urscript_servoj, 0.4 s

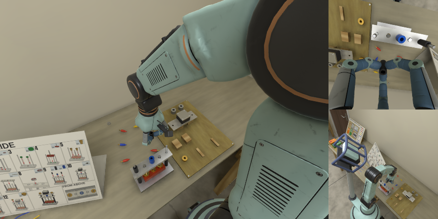R joints -6 0 127 -1 45 -64, 331 32 192, 0 0 -100, 33 94 0, 10, tips 0 -13 131, 12 6 132, -12 6 132. Torso joints 278. Base. Camera 38 167 697, 56 -37 -74, -55 -84 0
servoj([-0.0986, -0.0069, 2.2247, -0.0224, 0.7875, -1.1174])
rq_move(236)
set_thumb([0.000, -0.013, 0.131])
set_index([0.012, 0.006, 0.132])
set_middle([-0.012, 0.006, 0.132])
set_torso([0.278])
set_base([0.000, 0.000, 0.0000])

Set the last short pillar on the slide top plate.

servoj([-0.0245, -0.1603, 2.3443, -0.0121, 0.8304, -1.1976])
rq_move(255)
set_thumb([0.000, -0.007, 0.128])
set_index([0.003, 0.001, 0.125])
set_middle([-0.002, 0.001, 0.125])
